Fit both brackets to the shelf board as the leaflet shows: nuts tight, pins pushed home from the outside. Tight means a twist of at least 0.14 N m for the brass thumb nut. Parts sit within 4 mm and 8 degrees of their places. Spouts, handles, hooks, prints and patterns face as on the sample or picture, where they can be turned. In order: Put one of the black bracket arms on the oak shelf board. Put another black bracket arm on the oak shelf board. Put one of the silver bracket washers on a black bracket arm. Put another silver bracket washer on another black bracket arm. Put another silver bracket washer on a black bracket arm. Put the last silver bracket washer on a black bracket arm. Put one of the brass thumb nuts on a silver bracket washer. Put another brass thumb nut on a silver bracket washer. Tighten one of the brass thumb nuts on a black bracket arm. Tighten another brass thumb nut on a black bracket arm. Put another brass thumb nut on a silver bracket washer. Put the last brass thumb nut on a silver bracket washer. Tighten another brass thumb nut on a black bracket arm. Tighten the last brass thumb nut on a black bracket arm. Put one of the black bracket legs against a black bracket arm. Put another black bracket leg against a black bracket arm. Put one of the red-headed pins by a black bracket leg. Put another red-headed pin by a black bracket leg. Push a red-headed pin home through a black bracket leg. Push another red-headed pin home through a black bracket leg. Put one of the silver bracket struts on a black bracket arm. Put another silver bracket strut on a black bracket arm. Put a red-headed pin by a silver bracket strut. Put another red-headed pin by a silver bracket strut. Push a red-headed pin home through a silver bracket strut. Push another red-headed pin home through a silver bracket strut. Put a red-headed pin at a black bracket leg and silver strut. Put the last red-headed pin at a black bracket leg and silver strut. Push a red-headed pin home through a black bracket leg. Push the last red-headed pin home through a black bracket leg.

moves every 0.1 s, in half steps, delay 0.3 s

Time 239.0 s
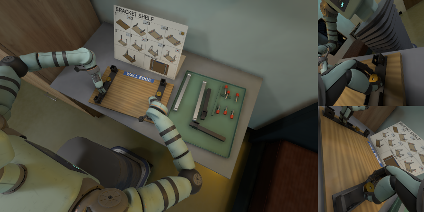C567 R480695332500600500481500598019t507524603i521553605m505559605e517659243 L407695360501600500455501589017t523475604i520441606m503449605e337628354

Rt503495501i499508501m500504500 Lt494506500m501490500
Rt504496501i499508500m500502500 Lt493505500m502490501
Ri499503500m500499500 L498498500t493503501i499501500m502495501
Rt503499500i499500500m500497500 Lt492503501m501499501
Lt492504500
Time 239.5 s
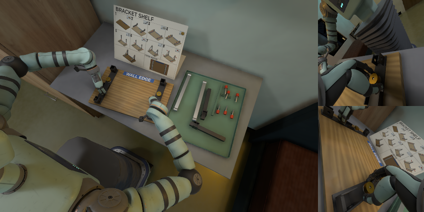C567 R481695332500600500481500598030t508519604i521560605m505564605e517659243 L407695360500600500456500590028t521480604i521437606m503442604e337628354

Ri500499500 Lt491504500i500501500m500501500
hold
Lt492504500
hold
Lt493504499
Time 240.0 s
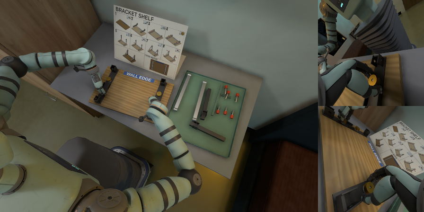C567 R480695332500600500481500598032t512517604i520562605m505562605e517659243 L407695360500600500456500590031t515481605i520438606m505438606e337628354

Lt494504499
hold
Lt496504500
hold
hold
